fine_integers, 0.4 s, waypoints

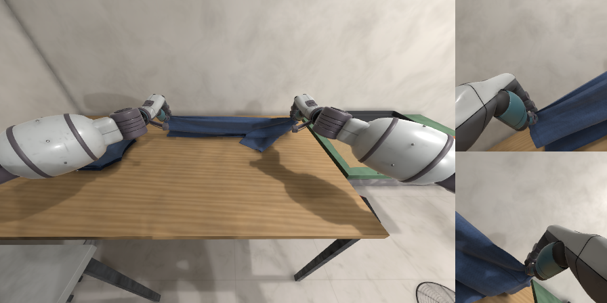R 916 -315 143, 67 -9 -74, 74 8 66, 0, tips 20 47 154, 30 62 155, 6 61 155. L 917 285 144, 67 -1 -74, -74 1 -67, 0, tips 23 -46 153, 30 -64 155, 6 -60 153. Base. Head 0 40. Camera 259 0 471, 77 0 -64, 0 -100 0
91614,-31526,14342,17164,17958,5649,0,2015,4696,15422,3015,6210,15478,559,6148,15512,91728,28489,14412,-17867,18007,-6933,0,2265,-4593,15344,3027,-6422,15543,585,-6033,15292,0,0,0,-14,6997

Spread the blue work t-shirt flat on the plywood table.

90186,-31489,12834,17037,17905,5775,0,2256,6606,14790,2966,5161,15058,610,5586,15212,90414,28527,12904,-17800,17895,-7072,0,2495,-7635,14085,2873,-4096,14502,694,-5386,14890,-3,-9,1,-14,6994
